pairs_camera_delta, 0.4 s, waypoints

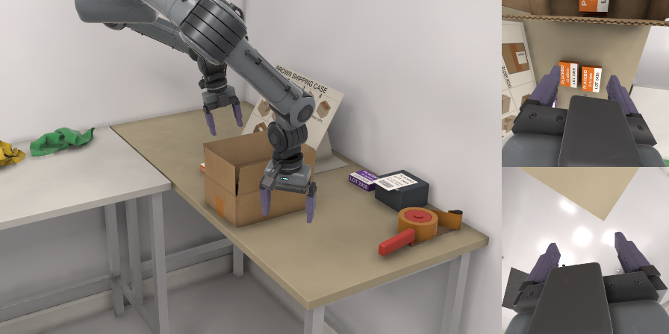R 86 104 1596, 4 85 53, 95 14 -29, 94. L -77 -126 2170, 20 91 37, -91 32 -28, 80. Base. Camera 972, 1 -91 -41

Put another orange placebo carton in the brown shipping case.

R: position x=+0 y=+0 z=+0 | L: position x=-27 y=+77 z=+96 rotation rx=-4.4 ry=-12.1 rz=+4.6 | base forward=+0 left=+0 turn_left=+0.0
